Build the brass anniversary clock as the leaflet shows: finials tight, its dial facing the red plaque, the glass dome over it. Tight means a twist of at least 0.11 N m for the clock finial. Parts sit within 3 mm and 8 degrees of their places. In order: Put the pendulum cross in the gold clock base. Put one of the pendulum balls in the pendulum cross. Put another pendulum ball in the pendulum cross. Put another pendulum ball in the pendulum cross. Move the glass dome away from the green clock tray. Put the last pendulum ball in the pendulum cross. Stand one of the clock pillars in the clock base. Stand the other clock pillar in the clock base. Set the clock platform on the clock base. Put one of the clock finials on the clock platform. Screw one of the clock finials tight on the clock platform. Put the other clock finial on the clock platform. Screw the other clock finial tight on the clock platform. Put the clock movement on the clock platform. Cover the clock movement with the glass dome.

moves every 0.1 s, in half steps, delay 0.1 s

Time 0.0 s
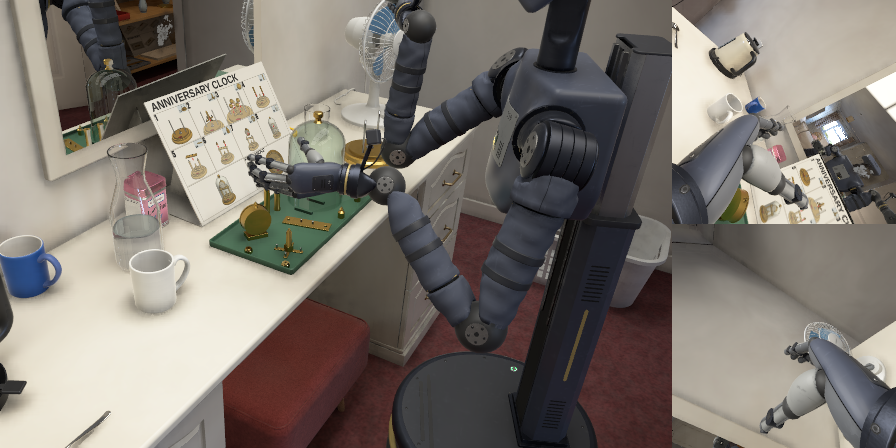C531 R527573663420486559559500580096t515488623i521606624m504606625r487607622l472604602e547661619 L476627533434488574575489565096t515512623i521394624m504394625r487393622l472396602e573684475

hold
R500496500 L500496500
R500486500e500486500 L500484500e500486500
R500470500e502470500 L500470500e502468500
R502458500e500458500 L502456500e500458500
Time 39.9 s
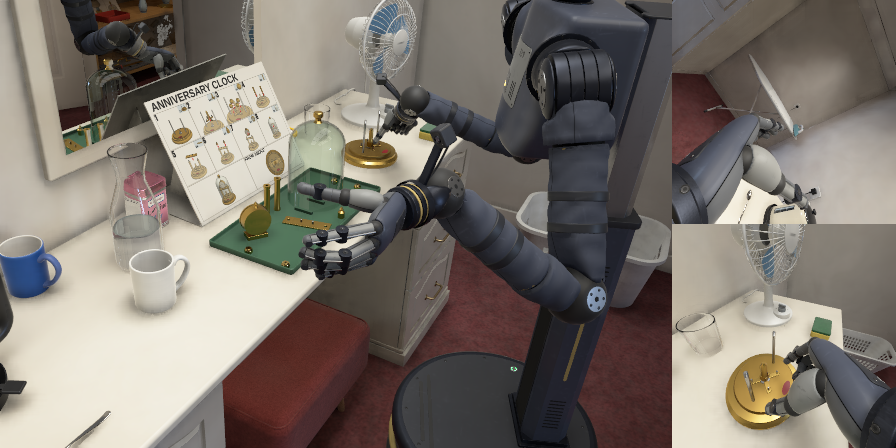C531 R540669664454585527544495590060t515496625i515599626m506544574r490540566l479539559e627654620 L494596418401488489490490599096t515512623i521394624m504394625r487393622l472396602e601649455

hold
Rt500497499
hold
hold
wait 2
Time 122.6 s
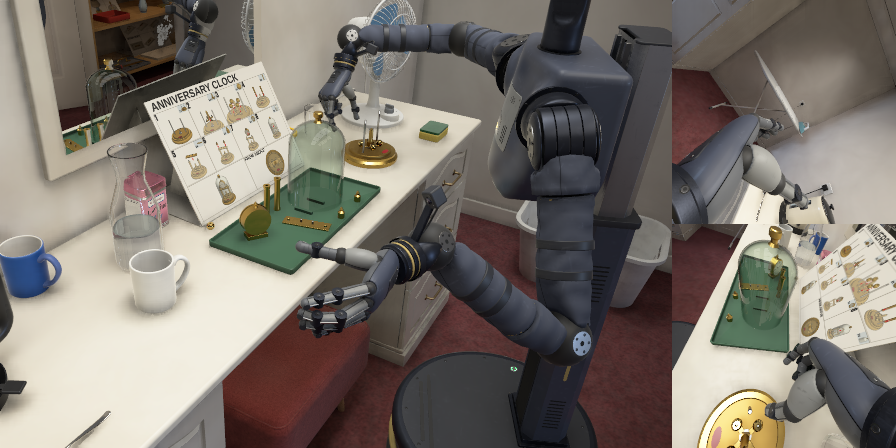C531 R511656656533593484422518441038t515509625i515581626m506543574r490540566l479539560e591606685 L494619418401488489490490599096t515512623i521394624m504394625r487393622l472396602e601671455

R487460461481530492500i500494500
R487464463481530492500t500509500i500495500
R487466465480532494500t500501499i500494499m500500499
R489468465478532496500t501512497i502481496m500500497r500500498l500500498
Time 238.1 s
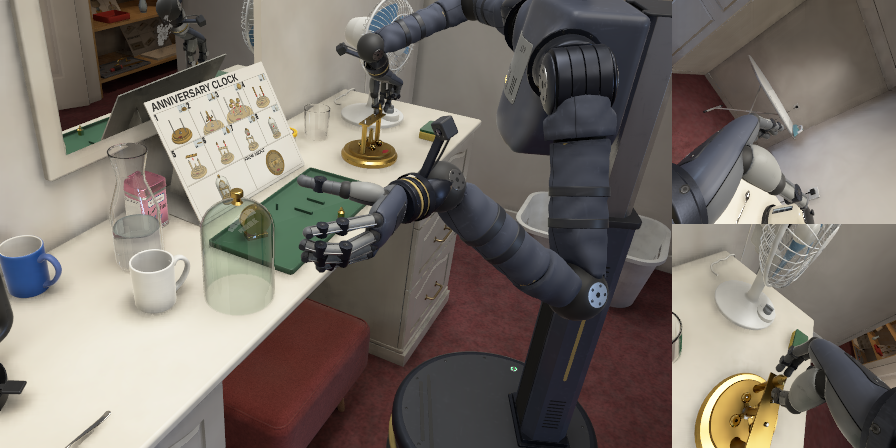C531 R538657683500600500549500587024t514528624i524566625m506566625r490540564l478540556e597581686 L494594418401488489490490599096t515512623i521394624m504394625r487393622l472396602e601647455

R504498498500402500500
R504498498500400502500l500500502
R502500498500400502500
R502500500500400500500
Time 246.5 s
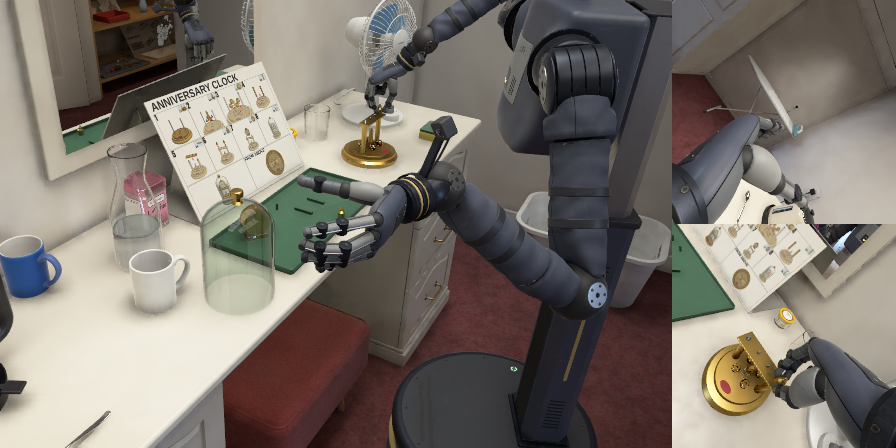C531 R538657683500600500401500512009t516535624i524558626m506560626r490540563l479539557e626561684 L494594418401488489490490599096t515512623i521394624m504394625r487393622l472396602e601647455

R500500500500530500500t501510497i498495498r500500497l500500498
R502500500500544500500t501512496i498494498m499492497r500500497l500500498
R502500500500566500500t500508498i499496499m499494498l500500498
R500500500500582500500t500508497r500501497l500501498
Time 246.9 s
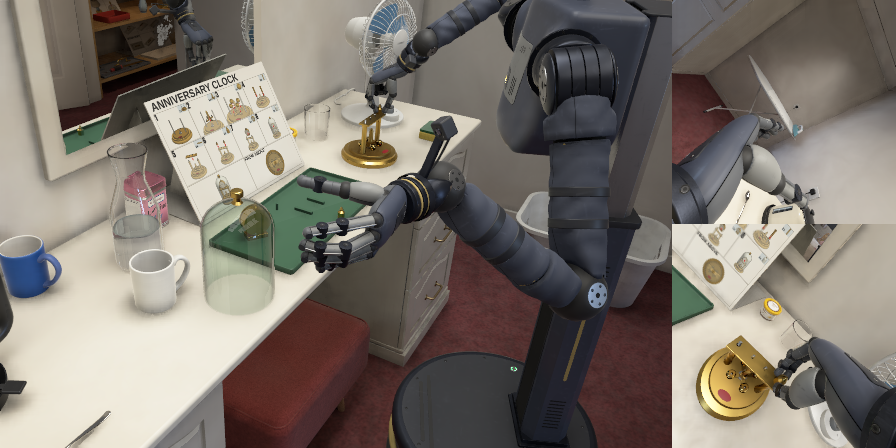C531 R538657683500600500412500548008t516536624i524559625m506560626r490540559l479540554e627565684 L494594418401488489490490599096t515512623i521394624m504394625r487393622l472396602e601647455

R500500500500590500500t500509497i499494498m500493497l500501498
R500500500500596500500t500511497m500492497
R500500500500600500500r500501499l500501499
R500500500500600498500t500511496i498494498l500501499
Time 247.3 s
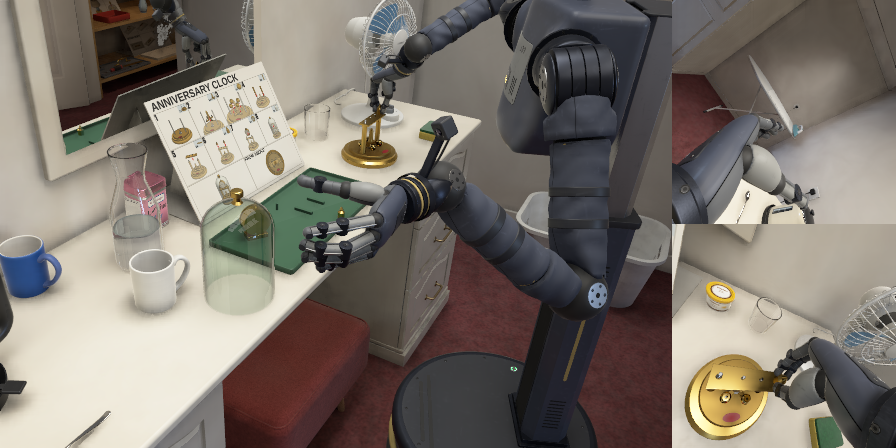C531 R538657682499600500455500589008t516536624i524558625m506560626r490541557l479541552e616573686 L494594418401488489490490599096t515512623i521394624m504394625r487393622l472396602e601647455

R502500500500600498500t500512496r499501499
R502500500500600498500t500511496m500493497r499501499
R502500500500600498500t500509497i499495498e424528494
R502500500500586498500t500505498i499497499m500496498
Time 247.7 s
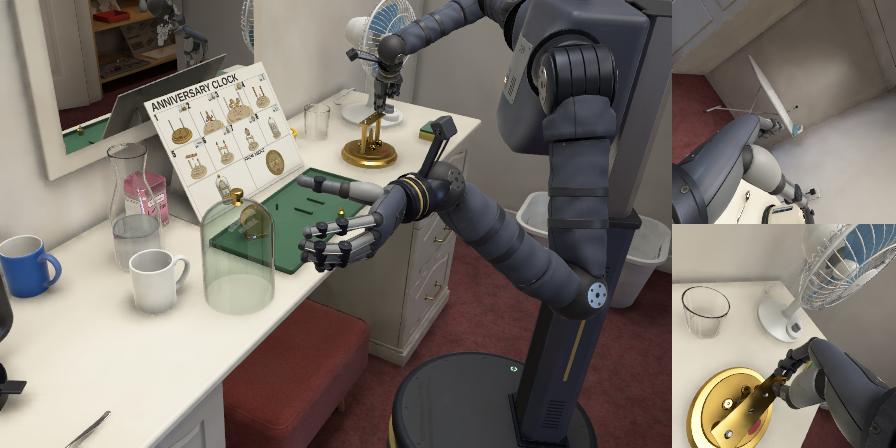C531 R538657683499600500528500596008t516536624i524558625m506560626r490542556l478542551e599581686 L494594418401488489490490599096t515512623i521394624m504394625r487393622l472396602e601647455

R502498498500548498500t500501500i500499500m500499500
R504498498500516498500t500499500i500501500m500501500
Rt500498500i500502500m500503500
Rt499497500i500503500m500504500
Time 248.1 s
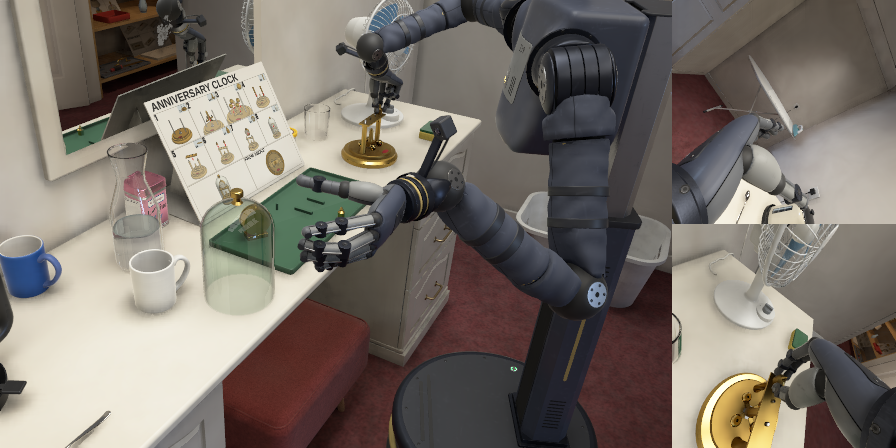C531 R538657683500600500557500582012t517533624i524560626m506560626r490542556l478542551e594582685 L494594418401488489490490599096t515512623i521394624m504394625r487393622l472396602e601647455

R500500500t499496500i500505500m500506500r500499501l500500501
Rt499495500i499506500r500499504l500498504
Ri499504500l500499503
Rr500499507l501498505
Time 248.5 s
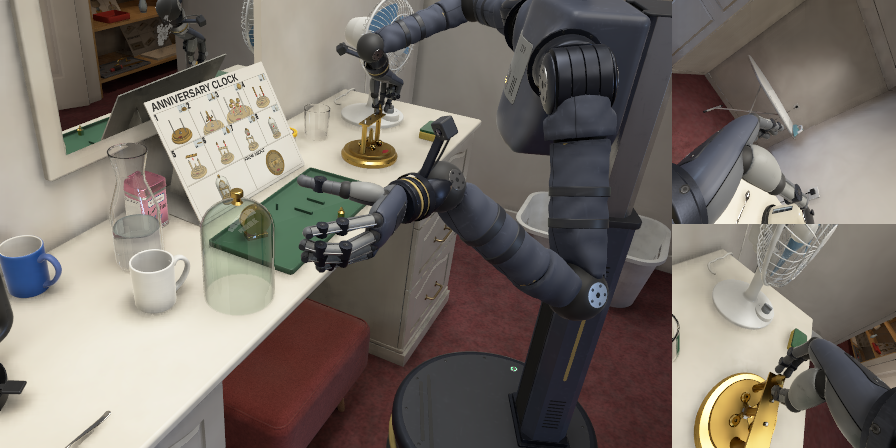C531 R538657683500600500557500582022t516529624i524566626m506566626r490541559l478540553e595582685 L494594418401488489490490599096t515512623i521394624m504394625r487393622l472396602e601647455

Rl500500503
Rr500499505l500500503
Rr500500502l500500502
Rr500500502
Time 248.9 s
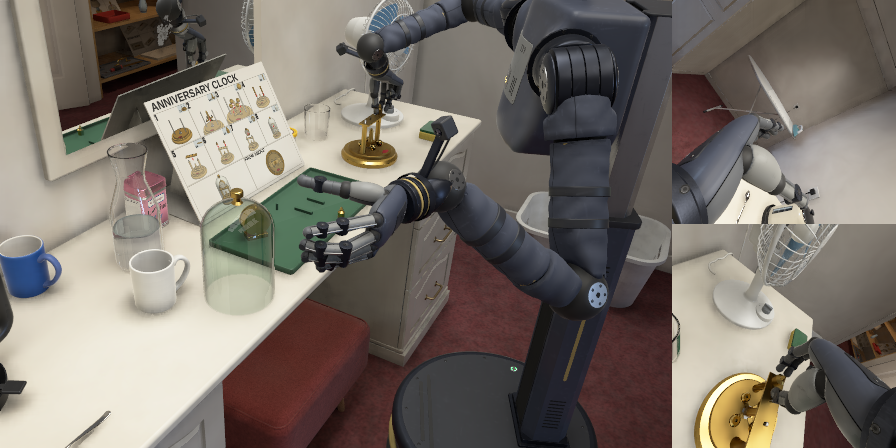C531 R538657683500600500557500582024t515528624i523567626m506567626r490540566l478540558e594582685 L494594418401488489490490599096t515512623i521394624m504394625r487393622l472396602e601647455

hold
Rl501500501
R500500500500488500500
R500500500500450500500
R502500500500416500500
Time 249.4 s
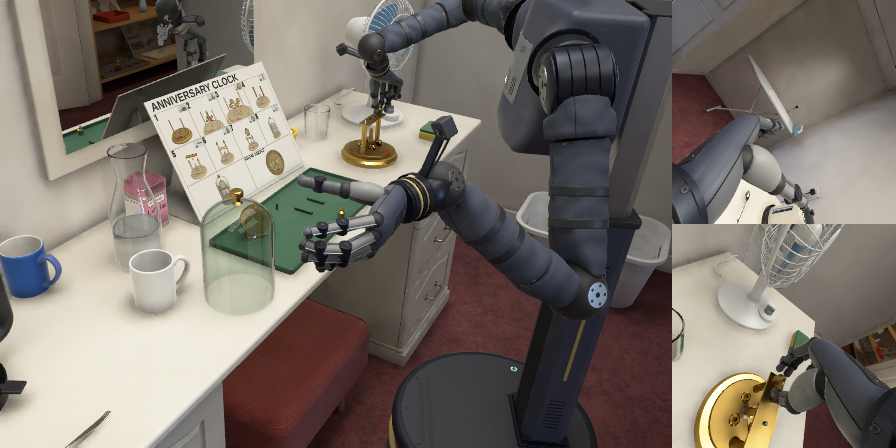C531 R538657683500600500543500590024t515528624i523567626m506567626r490540566l479540559e597581686 L494594418401488489490490599096t515512623i521394624m504394625r487393622l472396602e601647455

R504500498500404502500
R504500498500402502500
R502500500500400500500
R500498500500398500500
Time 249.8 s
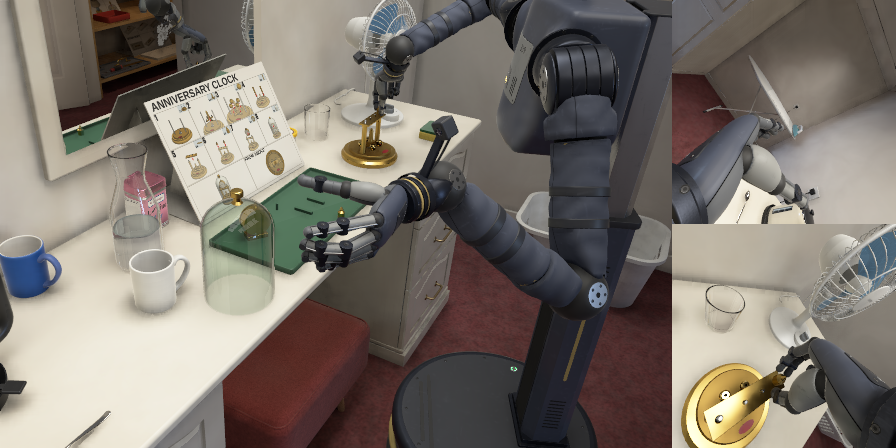C531 R538657683500600500472500596024t515528624i523567626m506567626r490540566l479540559e613574687 L494594418401488489490490599096t515512623i521394624m504394625r487393622l472396602e601647455

R500498500500400502500e579462489
R502500500498402502500
R502500500498408502500
R502498500500416502500
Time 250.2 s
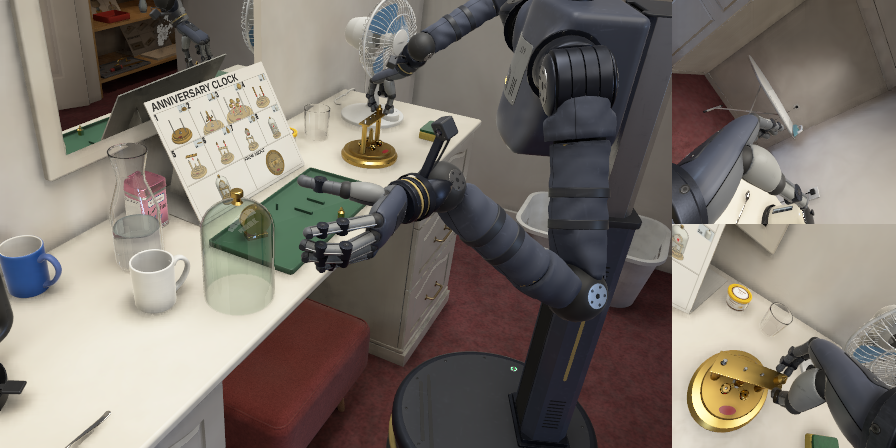C531 R539657682500600500411500546024t515528624i523567626m506567626r490540566l479540559e627567684 L494594418401488489490490599096t515512623i521394624m504394625r487393622l472396602e601647454

R500498502500434502500
R498498502500456502500
R498498502498470500500
R500498502498472500500
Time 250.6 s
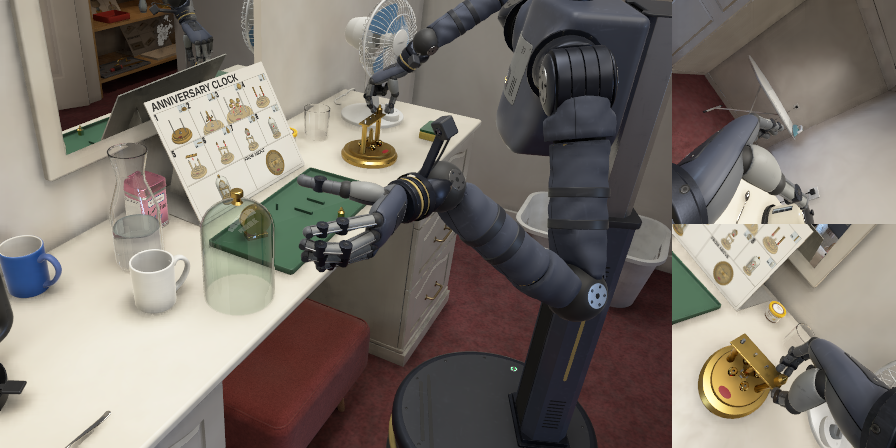C531 R539657683500600500402500518024t515528624i523567626m506567626r490540566l479540559e627562683 L494594418401488489490490599096t515512623i521394624m504394625r487393622l472396602e601647454

R502500500500472500500
R500500500500472502500
R500500502500474502500
R498500502500482500500
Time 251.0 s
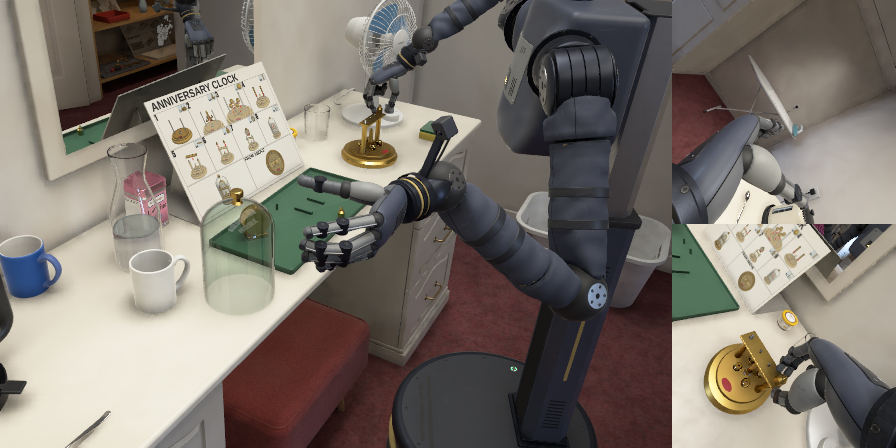C531 R539657683499600500400499496024t515528624i523567626m506567626r490540566l479540559e624558684 L494594418401488489490490599096t515512623i521394624m504394625r487393622l472396602e601647454

R498500500500492500500
R500500498
Rt500502500i500496500m500497500
Rt500505500i500494500m500494500
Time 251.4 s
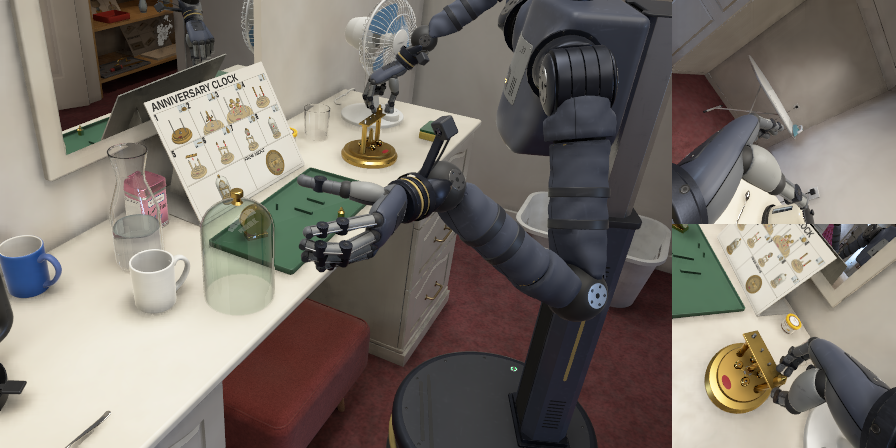C531 R539657683500600500400500494023t515528624i523566626m506566626r490540566l479540559e624559684 L494594418401488489490490599096t515512623i521394624m504394625r487393622l472396602e601647454

Ri500494500
Rt500504500i500493499m500494499
Rt499504500i500494499m500494499
Rt499504500i500499499m500499499
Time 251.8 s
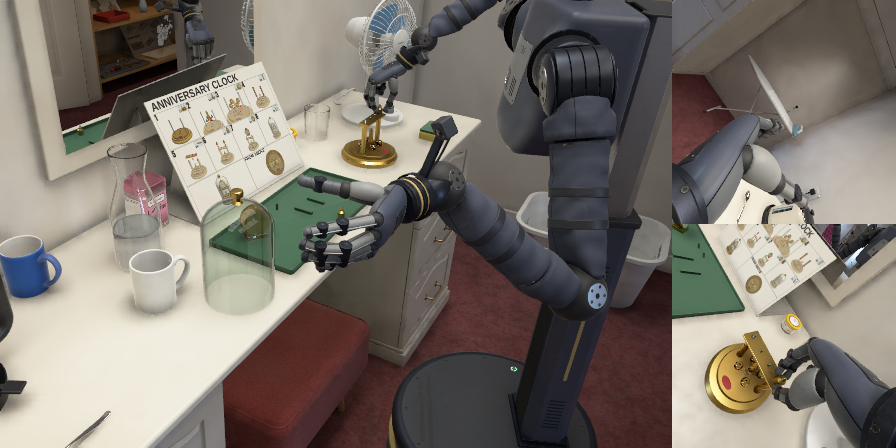C531 R538657683500600500400499494012t515533624i524559626m506560626r490540566l479540559e624559684 L494594418401488489490490599096t515512623i521394624m504394625r487393622l472396602e601647454

Rt499500500i500499500m500499500
Rt501504498i499497499m500497498r500500499
Rt501509497i499494499m500494498r500500497l500500498
Rt502512496i499492498m500492497
Rr500500497l501500497
R502500500500510500500r500500497e502498500
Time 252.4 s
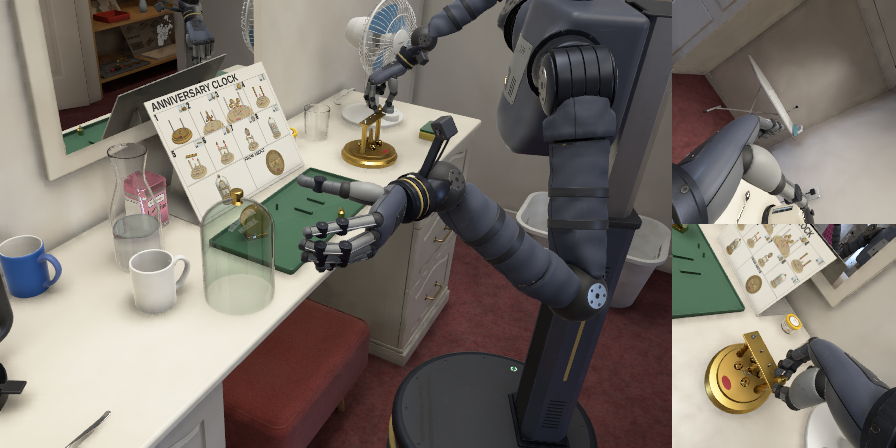C531 R538657683500600500400500494009t515535624i524558626m507559625r490540564l479540557e624559684 L494594418401488489490490599096t515512623i521394624m504394625r487393622l472396602e601647454

R502500500500520500500r500500497l501501498
R502500498500526500500t501511497m499493497r500500497l500500498
R502500498500528500500r500500497l500500498
R502500498500530500500
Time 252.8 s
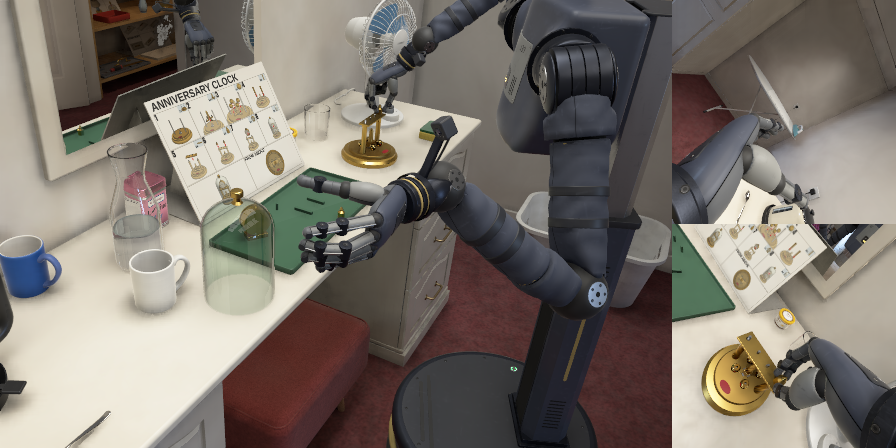C531 R538657683499600500401499514008t515535624i525558626m506560626r490540560l479540554e626559684 L494594418401488489490490599096t515512623i521394624m504394625r487393622l472396602e601647455

R502500500500530500500r500501497l500501498
R502500500500530498500
R502500498500548498500
R500500498500572500500t503510497i498493497r500501499l500501498
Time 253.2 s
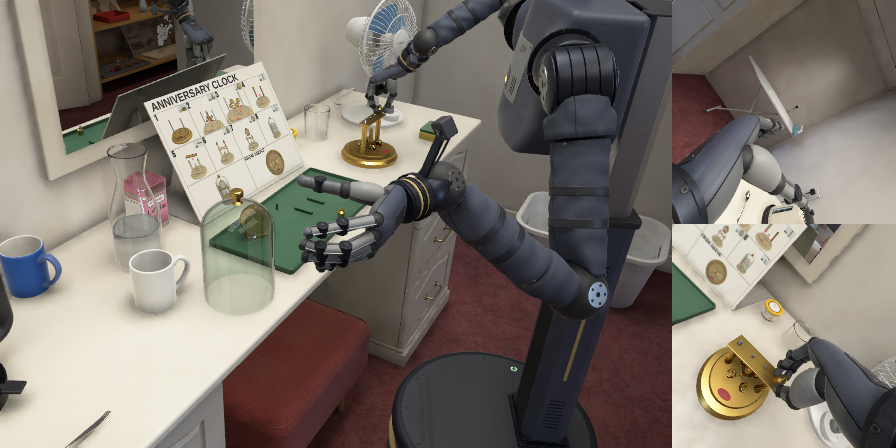C531 R539657683500600500410500544008t515536624i525558626m506560626r490541557l478541552e627564684 L494594418401488489490490599096t515512623i521394624m504394625r487393622l472396602e601647455

R500500498500586500500
R500500500500594500500
R500500500500600500500i498492497r500501499
R500498498500600498500
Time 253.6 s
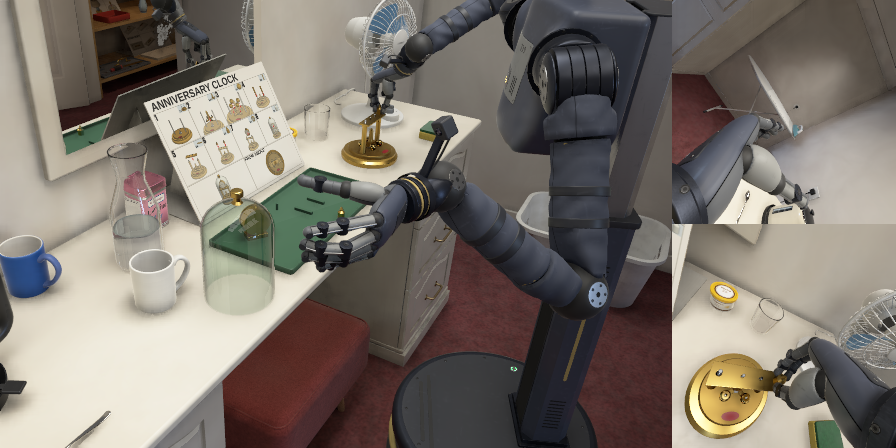C531 R538657683499600500461500592008t516535624i525558626m506559625r490542556l478542551e618571686 L494594418401488489490490599096t515512623i521394624m504394625r487393622l472396602e601647455

R498498500500600498500
R500500500500600498500
R500498500500600498500
R500498500500600498500
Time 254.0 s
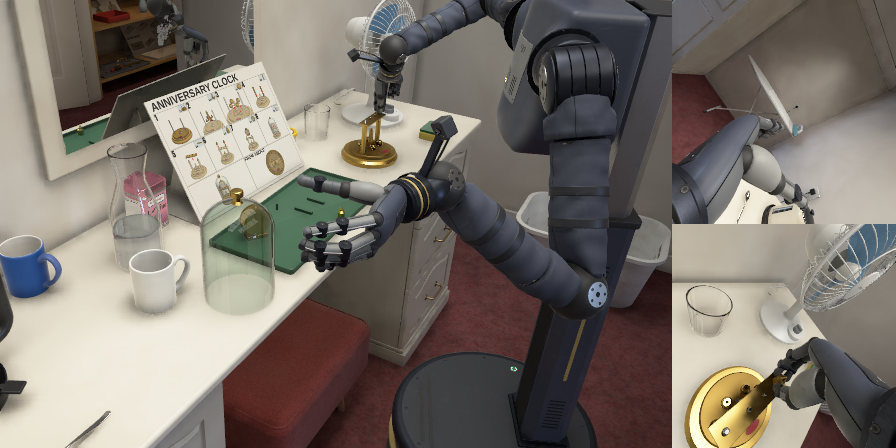C531 R538657683499600500534500594008t516535624i525558625m506558625r490542556l478542551e602580686 L494594418401488489490490599096t515512623i521394624m504394625r487393622l472396602e601647455

R500498500502576498500t501505499i499496499m500497499e448516494
R500498498502536498500t501500500i500501500m500499500
R502498498500510500500t501499500i500502500m500501500
Rt501497500i500503500m500502500
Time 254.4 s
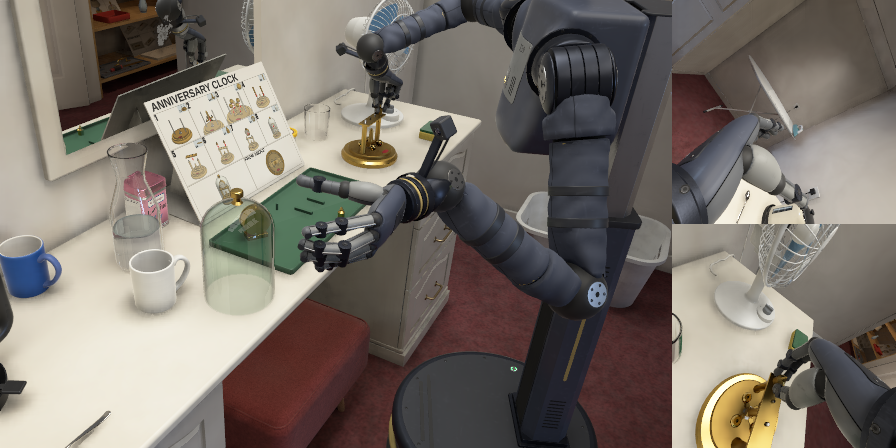C531 R538657683500600501557500582011t516534624i525560626m506560626r490542556l478542551e595582685 L494594418401488489490490599096t515512623i521394624m504394625r487393622l472396602e601647455

Rt500496500i500503500m500504500
Rt500494500i500507500m500506500r500499502l500499501
Rt499496500i499506500r500497503l501498505
Ri499504500r500499506l500499504
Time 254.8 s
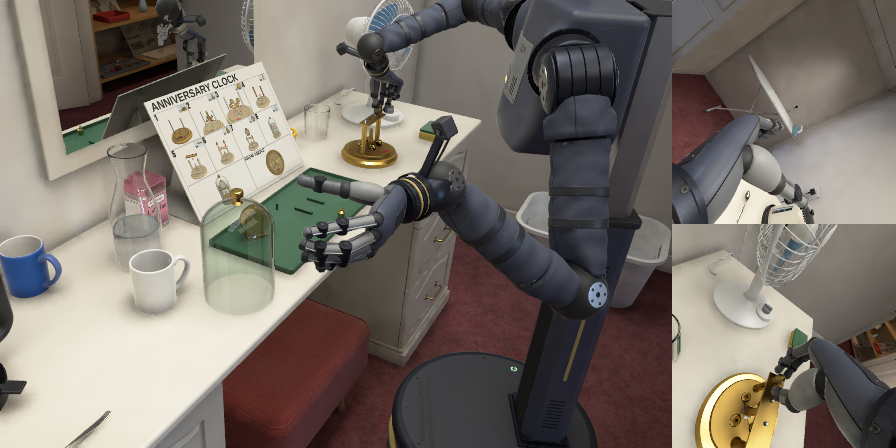C531 R538657683500600500557500582023t515528624i524567626m506565626r490540559l478540553e595582685 L494594418401488489490490599096t515512623i521394624m504394625r487393622l472396602e601647455

Rr500499504l501498504
Rr500499503l500499504
R500500500500478500500i500499500r500500502l501499504
R500502502500438500500r500500502l500500503
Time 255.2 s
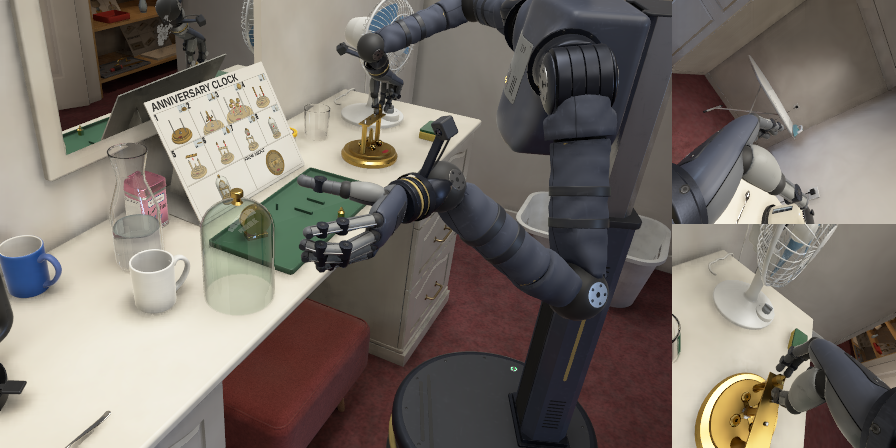C531 R538657683500600500546500589023t515528624i524567626m506566626r490540563l479539558e596582686 L494594418401488489490490599096t515512623i521394624m504394625r487393622l472396602e601647455

R502500502500410500500r500500502
R502498500500402500500r500500502l500500501
R502498498500400500500
R502500498500400502500
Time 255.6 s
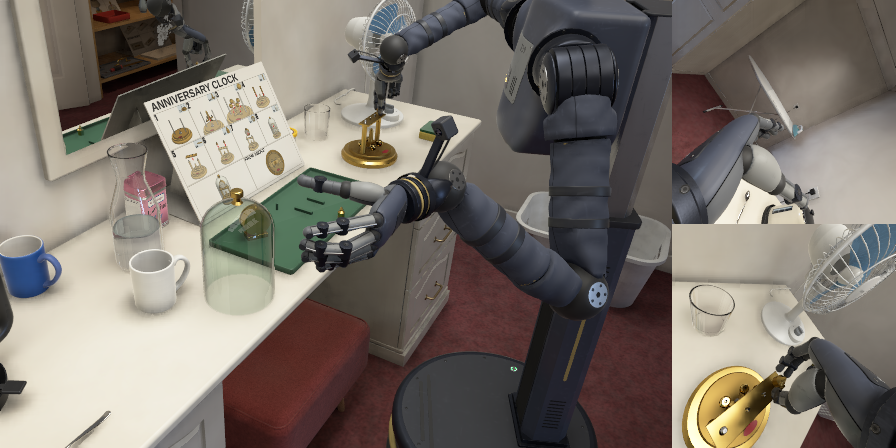C531 R538657683500600500484500599023t515528624i524566626m506566626r491540565l479539559e610576687 L494594418401488489490490599096t515512623i521394624m504394625r487393622l472396602e601647455

R502500500500400502500r500501501
R500498500500400500500e573462488
R500498500500402500500
R502500500498410502500
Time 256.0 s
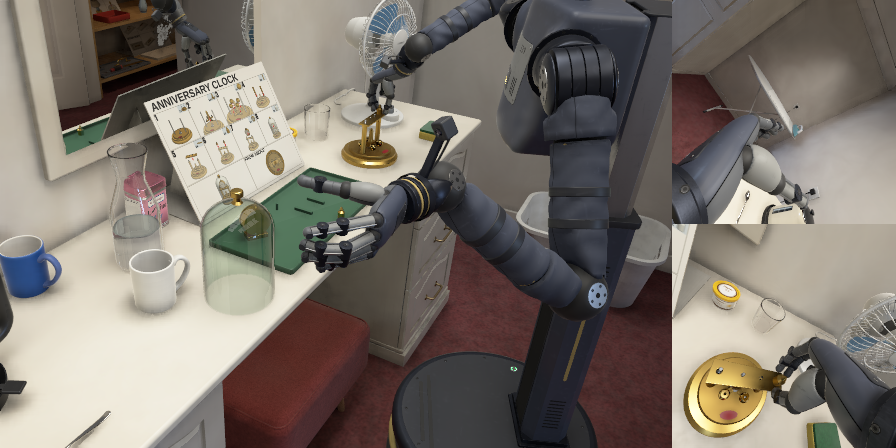C531 R539657683501600501417500556023t515528624i524566626m506566626r491540566l479539559e625568685 L494594418401488489490490599096t515512623i521394624m504394625r487393622l472396602e601647454

R502498502498420502500
R500498502498440502500
R498498502500460502500
R498498502500470502500
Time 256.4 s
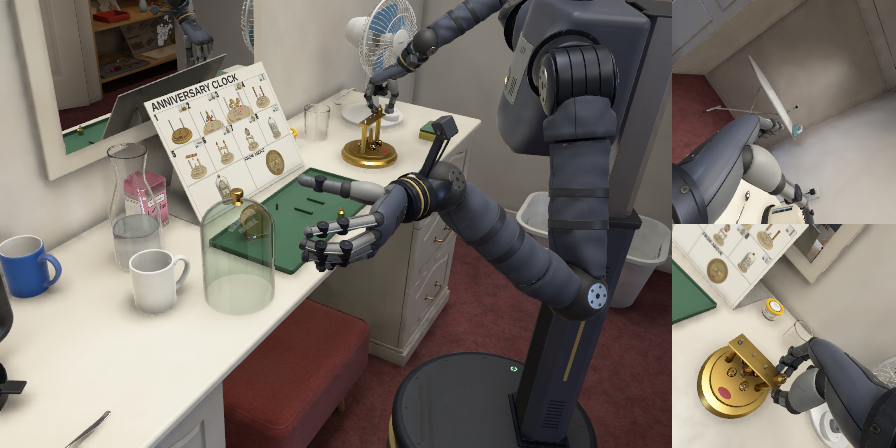C531 R539657683500600500402500521023t515528624i524566626m506566626r491540566l479539559e627562684 L494594418401488489490490599096t515512623i521394624m504394625r487393622l472396602e601647454

R500498500498472502500
R500500500500472500500
R500500500500472500500e490492501
R500500502500476500500
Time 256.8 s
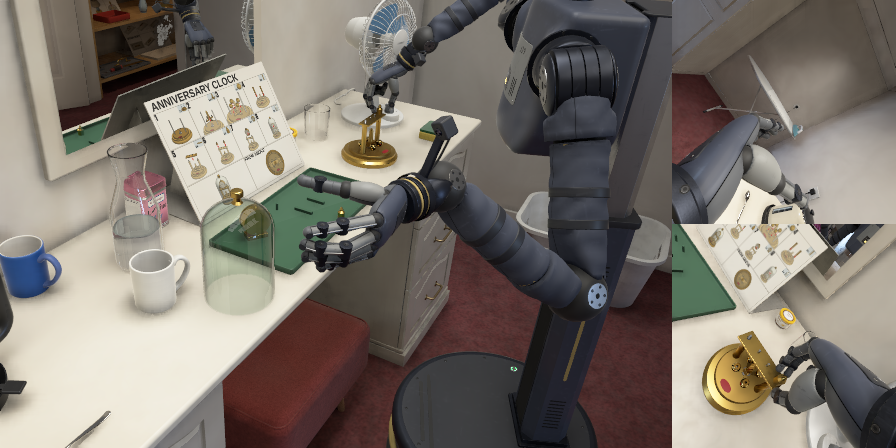C531 R539657683500600500400500500023t515528624i524566626m506566626r491540566l479539559e624558684 L494594418401488489490490599096t515512623i521394624m504394625r487393622l472396602e601647454

R498498500500486502500
R500500498500494500500
hold
Rt500505500i500494500m501495500
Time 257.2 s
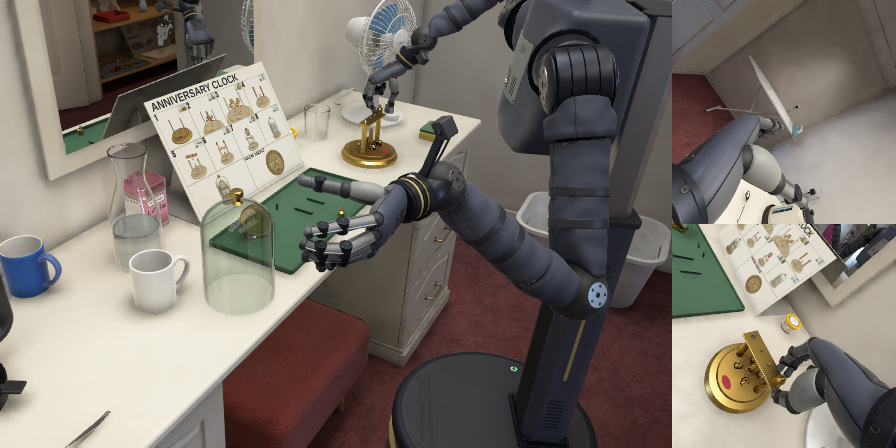C531 R538657683500600500400500494023t515528624i524566626m506566626r491540566l479539559e624559684 L494594418401488489490490599096t515512623i521394624m504394625r487393622l472396602e601647455

hold
Rt500505500i500494500m500494500
Rt500504500i500494500m500494500
Rt500504500i500494500m500499500
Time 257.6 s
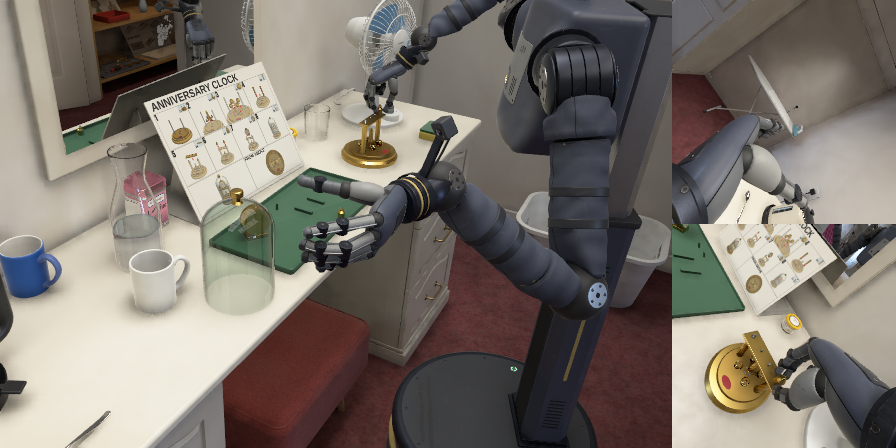C531 R538657683500600500400500494011t515533625i525559626m507560626r491540566l479539559e624559684 L494594418401488489490490599096t515512623i521394624m504394625r487393622l472396602e601647455

Rt500502500i499499499m500500499
Rt500505499i499497499m500496498
Rt501509497i498495498m499493497r499500497l500500498
R500500502500502500500l501500497
R502500500500512500500i499494498
